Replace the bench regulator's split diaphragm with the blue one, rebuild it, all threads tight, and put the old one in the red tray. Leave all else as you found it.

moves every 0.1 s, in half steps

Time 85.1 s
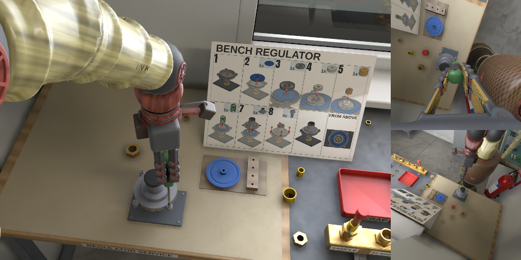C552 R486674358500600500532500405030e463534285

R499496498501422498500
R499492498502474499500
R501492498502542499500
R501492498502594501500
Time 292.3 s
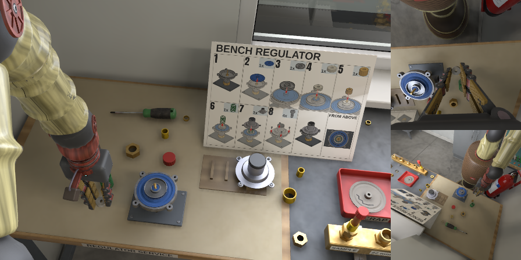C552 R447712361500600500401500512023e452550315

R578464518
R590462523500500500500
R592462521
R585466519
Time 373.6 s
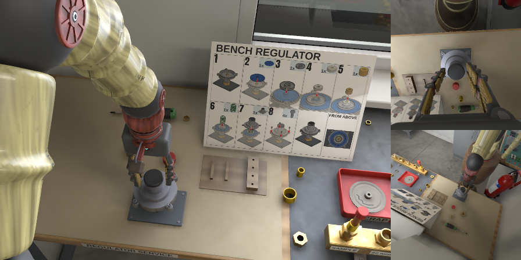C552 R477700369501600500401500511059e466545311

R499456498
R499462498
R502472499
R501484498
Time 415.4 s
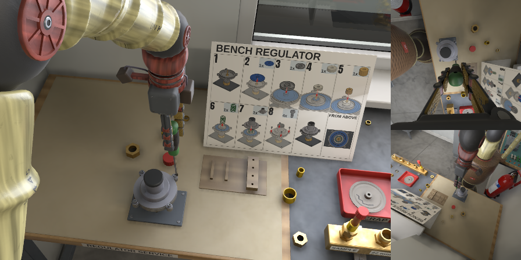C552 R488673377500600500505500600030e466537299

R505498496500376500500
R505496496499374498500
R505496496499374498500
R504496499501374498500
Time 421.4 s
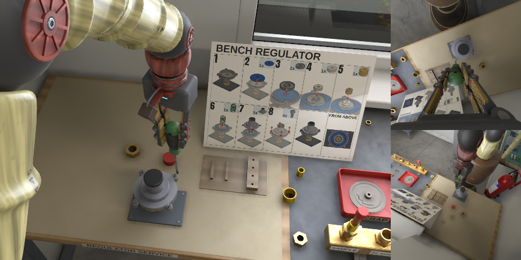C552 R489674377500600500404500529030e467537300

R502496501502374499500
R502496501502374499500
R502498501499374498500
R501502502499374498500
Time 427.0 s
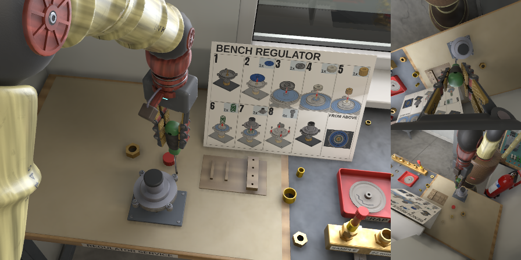C552 R489674377500600500404500529030e467537300

R504498501501374498500
R502498501501374498500
R501498502500374500500
R501500502500374500500
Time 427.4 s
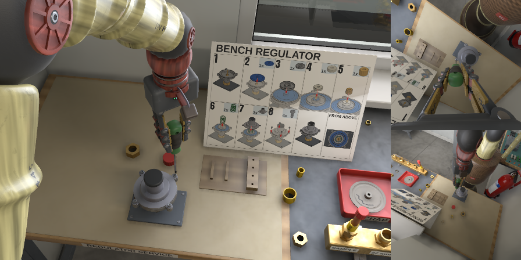C552 R490674378500600500418500443030e467537301

R499502502500374500500
R498502501500374500500
R496500499498374501500
R498498499499382498500
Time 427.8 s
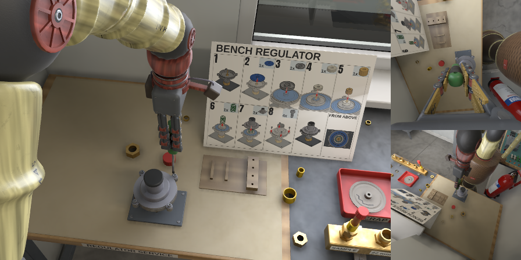C552 R489675379499600500492500400030e467538302

R499498498499424498500
R499496498499470498500
R501496498
hold
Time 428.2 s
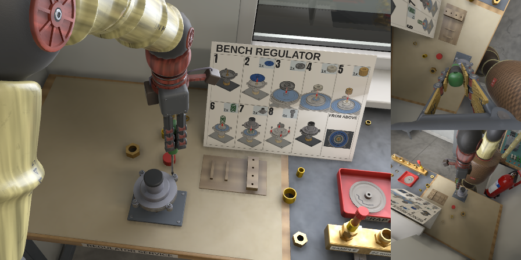C552 R489675379500600501526501403030e467538302

R501498498500508500500
R503498497498548501500
R505498494498594501500
R505498494498620501500
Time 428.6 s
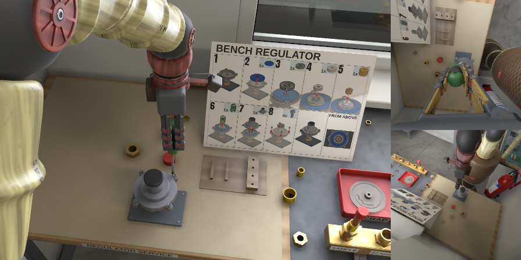C552 R489675379499600500493500400030e467538302

R502498493500626500500
R502496493498626501500
R500496494498626501500
R500498494498624501500
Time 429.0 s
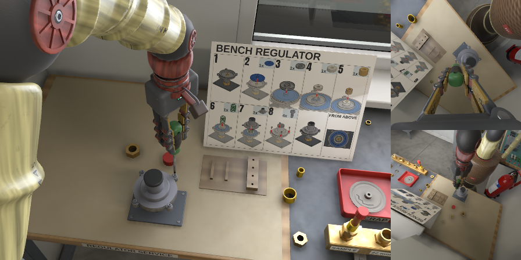C552 R490675378500600500418500443030e467537301

R500498494498624501500
R498496494500626500500
R498496494500626500500
R496496495500626500500
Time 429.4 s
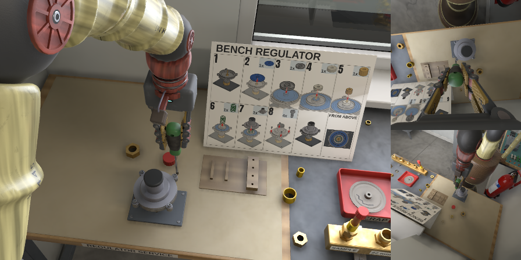C552 R489675377501600500404501527030e467537301

R494498495501626502500
R495498497501626502500
R496498499501626502500
R496496499501626502500
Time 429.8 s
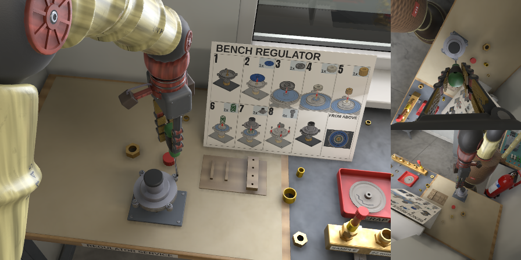C552 R488675377500600500461500592030e467537301

R496496501501626502500
R498496501501626502500
R498496501501626502500
R499496502501626502500
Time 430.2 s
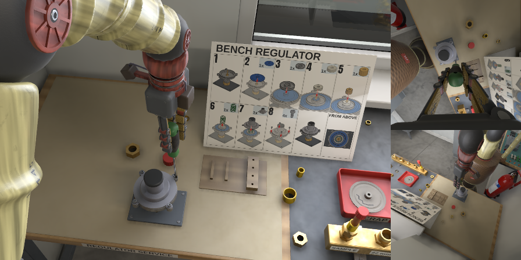C552 R488675378500600500547500588030e467537301

R501496502501624502500
R501498502502624501500
R502496501502618499500
R501496502502578499500
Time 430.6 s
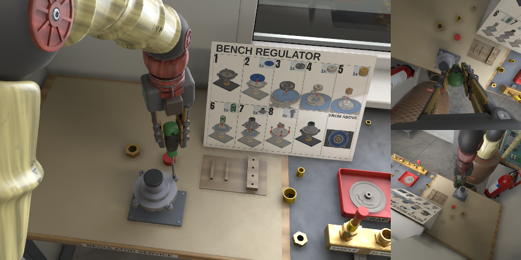C552 R488675378500600500598500521030e467537302

hold
hold
R500496500502500501500
hold
hold
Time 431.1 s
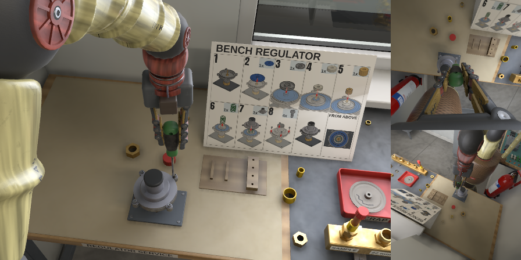C552 R488675378500600499600500508030e467538302

R500492500
R499490498502492501500
R499490498502450499500
R500494494501404498500
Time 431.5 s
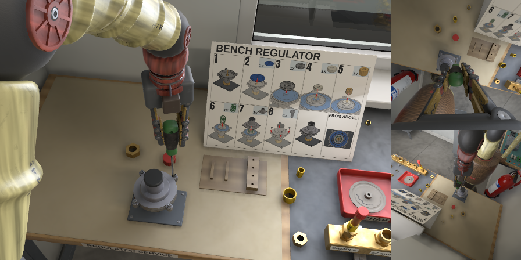C552 R488674379500600500595500530030e467537301

R500496494501380498500
R502496493502376499500
R502498493502374499500
R505498494501374498500
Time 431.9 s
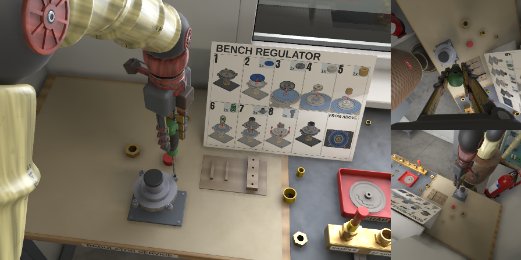C552 R488674378499600500538500593030e467537301

R505498494501374498500
R503496495499374498500
R503496495499374498500
R505496496499374498500
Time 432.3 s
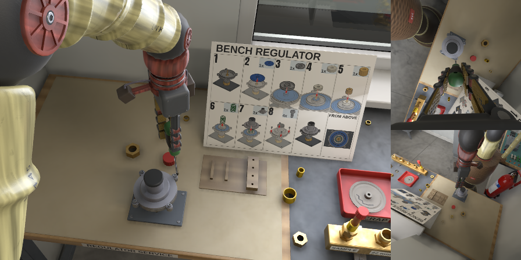C552 R489674377500600500451500587030e467537300

R505498496500376500500
R504498499500376500500
R504496499500374500500
R504496501499374498500
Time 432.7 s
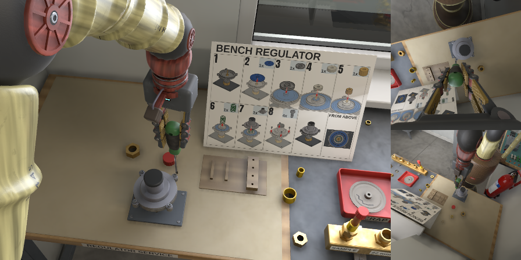C552 R489674377500600500402500518030e467537300

R502496501501374498500
R502498501501374498500
R501498502500374500500
R501502502500376500500
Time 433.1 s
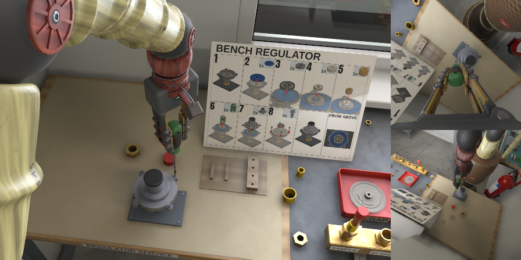C552 R490674378500600500424500435030e467537301

R499502502500376500500
R499502502501374498500
R498498501499372498500
R498498499499382498500
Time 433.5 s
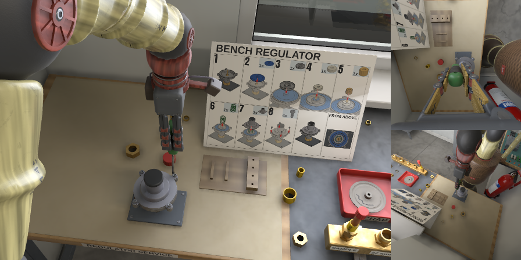C552 R489675379500600500503500400030e467538302

R499496498500424500500
R501496498500470500500
R501496498
R499496498499500498500
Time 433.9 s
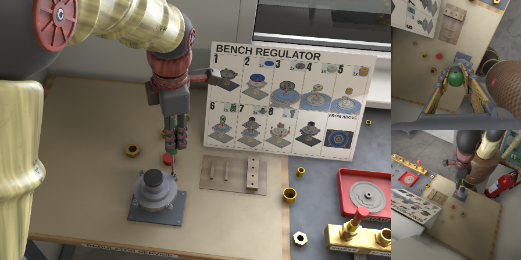C552 R489675379500600500526501403030e467538302

hold
hold
R503498497500548500500
R505498494500598500500
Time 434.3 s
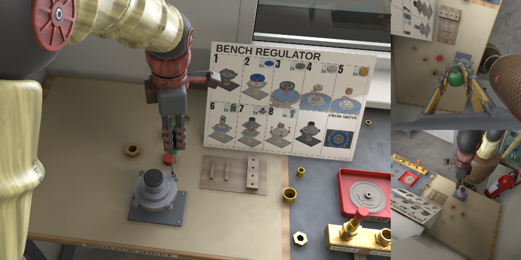C552 R489675379500600500505500400030e467538302

R505498494500624500500
R505498494500626500500
R502498493500626500500
R502498493500626500500
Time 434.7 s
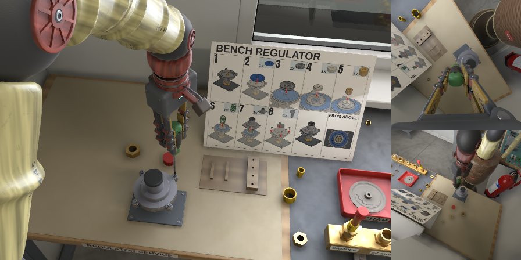C552 R490675378501600500425501434030e467538302

R500498494500626500500
R498498494501626502500
R496498495501624502500
R496496495501624502500
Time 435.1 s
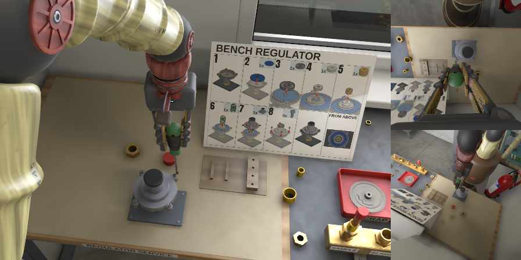C552 R489676377501600500401501516030e467537301

R496496495501626502500
R496496495501626502500
R497498497501626502500
R495498497501626502500
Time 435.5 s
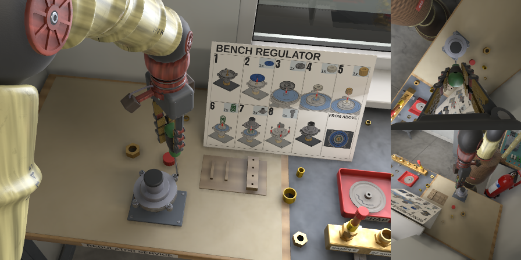C552 R489676377500600500450500587030e467537301

R496498499501626502500
R496496499501626502500
R498496501501626502500
R499496502501626502500
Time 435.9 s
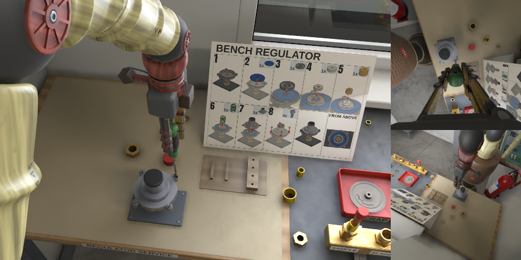C552 R488676378500600500536500593030e467537301

R499496502501626502500
R499496502501626502500
R501498502501626504500
R503498503501618502500
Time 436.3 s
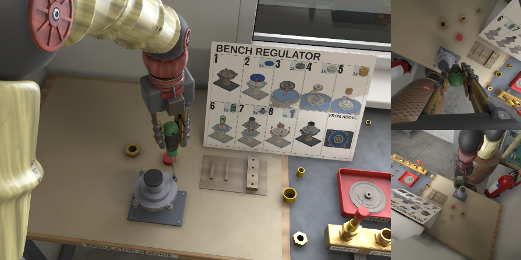C552 R488676378500600500595500530030e467538302

R502496501501576502500
R500496500502530499500
hold
hold
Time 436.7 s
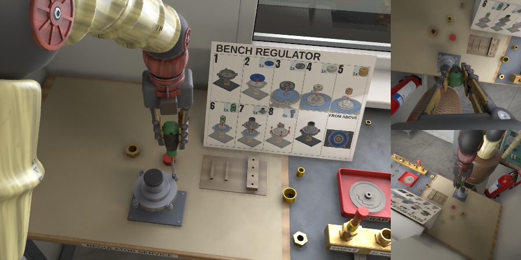C552 R488675379500600500600500508030e467538302

R499492498
R502490499500492500500
R501490498502450499500
R500494494502406499500
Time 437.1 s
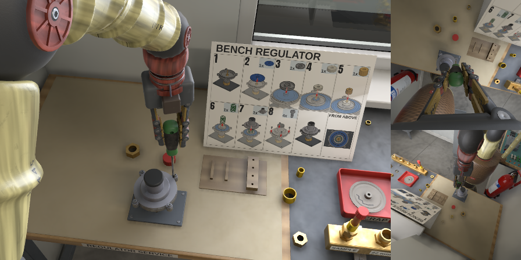C552 R488675378500600500595500530030e467537302

R500496494501380498500
R500496494499376498500
R500498494499374498500
R502496493500374500500
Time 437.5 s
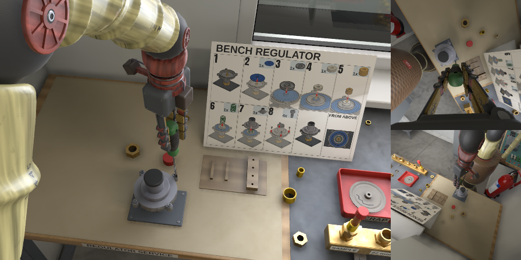C552 R488674378500600500538500593030e466537301

R504496493500374500500
R505496494500376500500
R503498497499376498500
R503498497499374498500
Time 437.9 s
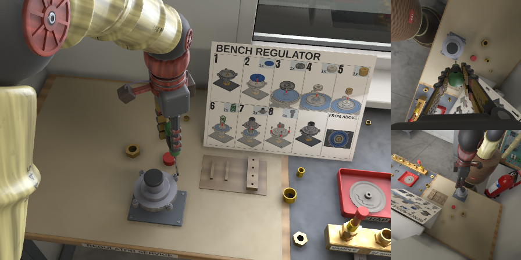C552 R489674377500600500452500588030e467537300

R504498499499374498500
R506496498500374500500
R506496498500374500500
R504496499500374500500
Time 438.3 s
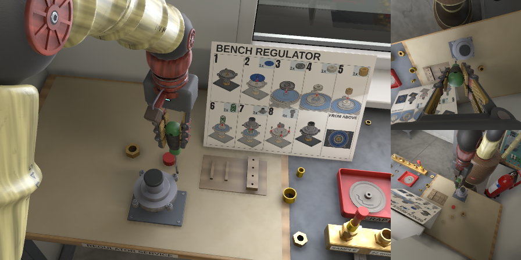C552 R489674377500600500402500518030e467537301

R502496501501374498500
R503496503501374498500
R501500502499374498500
R501502502500374500500
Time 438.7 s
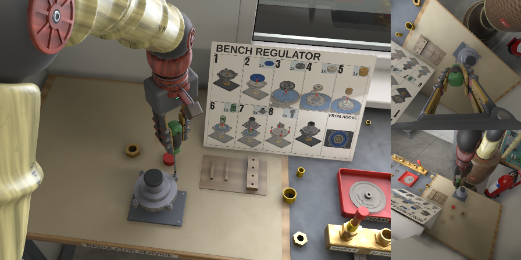C552 R490675378501600500424500435030e467537301

R499502502500374500500
R499500502500374500500
R498498501501374498500
R498498499502382499500
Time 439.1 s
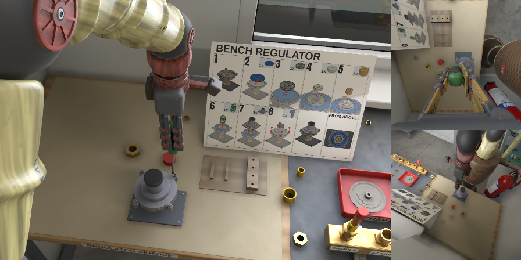C552 R489675379500600501503501400030e467538302

R498498499500424500500
hold
hold
R501498498500500500500
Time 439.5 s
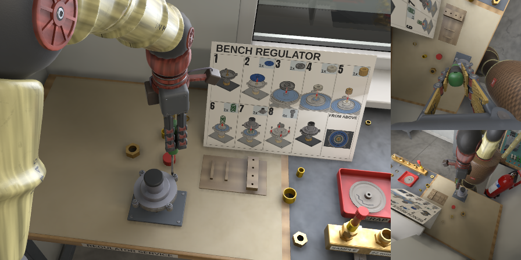C552 R489675379500600500526500403030e467538302

hold
R501498496500508500500
R501498496500550500500
R503498495500594500500
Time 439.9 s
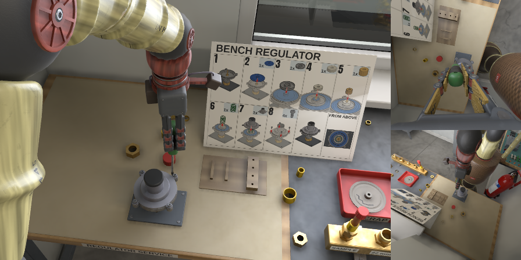C552 R489675379500600500503500400030e467538302

R503498495500620500500
R503498495500624500500
R503498495500626500500
R502498493501626502500
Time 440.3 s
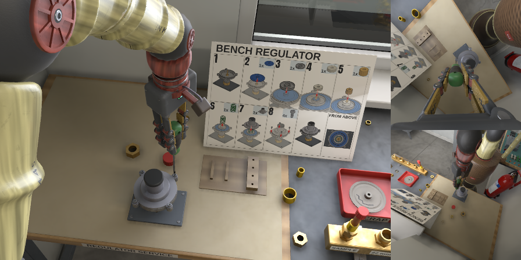C552 R490675378500600500425500434030e467538302

R500498494501626502500
R498498494501624502500
R498498494500624500500
R498496494500626500500
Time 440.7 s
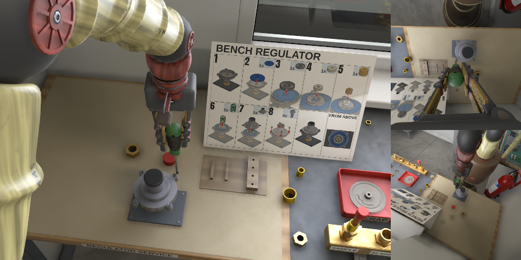C552 R489676377501600500401501516030e467537301

R496496495501626502500
R495496497501626502500
R495498497501626502500
R496498499501626502500
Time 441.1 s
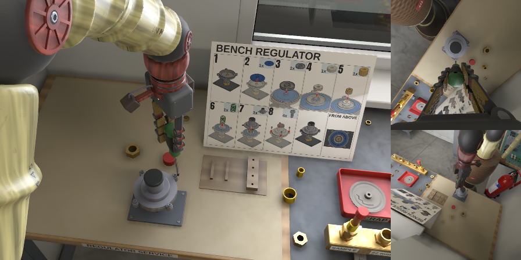C552 R488676377501600500451500587030e467537301

R498498499501626502500
R498496499501624502500
R498496501501624502500
R498496501501626502500
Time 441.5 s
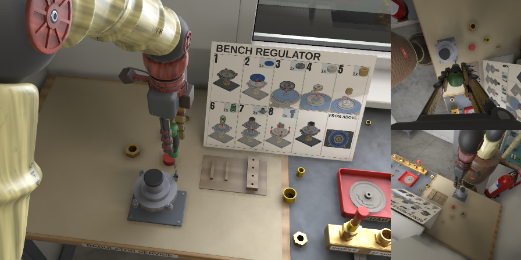C552 R488676378500600500536500593030e467537301

R499496502501626502500
R499496502501626502500
R501496502500626500500
R502496501500618500500
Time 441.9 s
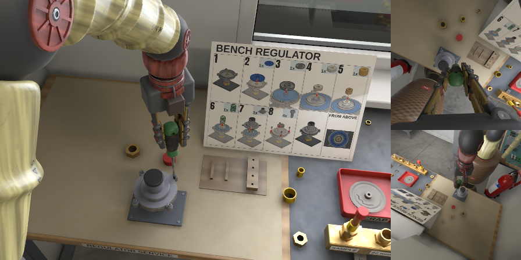C552 R488676378500600500595500531030e467538302

R502496501501576502500
R500496500502532501500
hold
hold
